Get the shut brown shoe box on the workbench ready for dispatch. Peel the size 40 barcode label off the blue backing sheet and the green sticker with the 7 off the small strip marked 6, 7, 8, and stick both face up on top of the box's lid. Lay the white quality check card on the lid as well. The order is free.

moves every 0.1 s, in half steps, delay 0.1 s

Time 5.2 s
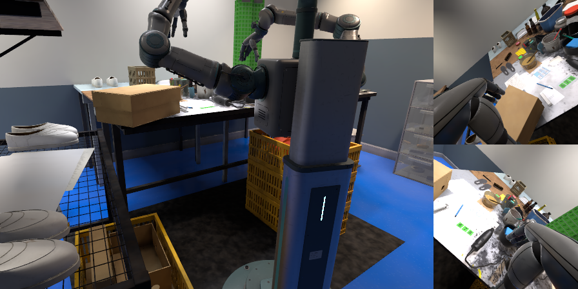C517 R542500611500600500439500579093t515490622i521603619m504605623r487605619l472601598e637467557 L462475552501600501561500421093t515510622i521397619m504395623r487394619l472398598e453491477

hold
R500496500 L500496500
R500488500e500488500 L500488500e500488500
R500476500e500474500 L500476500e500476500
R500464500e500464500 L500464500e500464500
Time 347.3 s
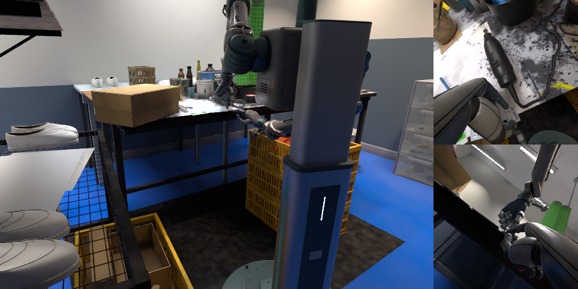C517 R532578594445550567468413539000t533578594i529610616m505529574r492526569l481529564e649546549 L520558608533587464561451438009t515472622i515434622m506463587r491469578l482468570e522452540

R505500493502500501500 L497500505
R509498484503502502500 L498500503
R515492476507502505500 L498496503
R514484473509502509500 L498492503i500497500
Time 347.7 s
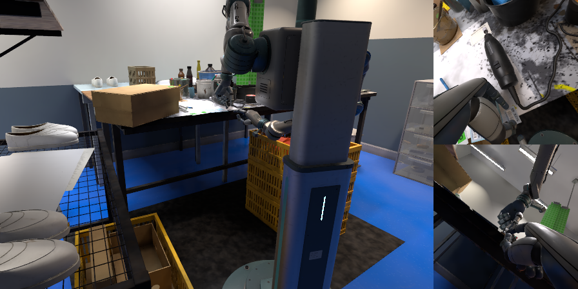C517 R534577591445548568470412537000t533578594i529610616m505529574r492526569l481529564e650546548 L520558609533587464561451438009t515472622i515432622m506463587r491469578l482468570e522452540

R506474482510504510500 L496482499i500501500
R495466494511504508500 L492472497502500501500
R487460501510502507500l501500500 L483464496503502502500i500502500
R485462504508500506500 L475458497508506506500
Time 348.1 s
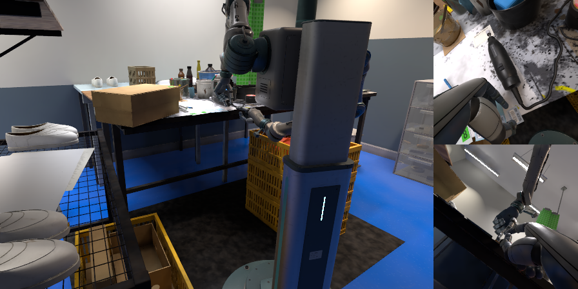C517 R534571588444539573476408531000t533578594i529610616m505529574r492526569l481529564e650547547 L518553609532588465561452437010t515472622i515432623m506463587r491469578l482468570e521449537

R487470505507500505500e491504499 L464454499515510510500
R492478504505502503500 L456454500520514514500
R497490500 L456458500520514514500
L464468499515510513500
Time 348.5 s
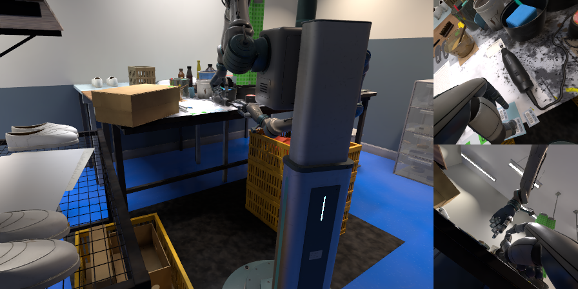C517 R532565589443535575479406527000t533578594i529610616m505529574r492526569l481529564e648547547 L510543609522594473559465427009t515472622i515432623m506463587r491469578l482468570e521441530

R499500502 L473476500512508511500
L482482502510506507500
R500500500 L492492501
L497498500
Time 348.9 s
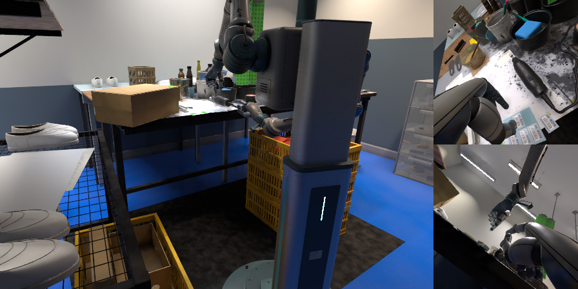C517 R532564589443534575479406527000t533578594i529610616m505529574r492526569l481529564e648547547 L504539609514597481557476422009t515472622i515432623m506463587r491469578l482468570e522438527

hold
L500500500
hold
Rt500493507i499499501m500501505
Rt496470523i498497502m500511526r500501501l501500501
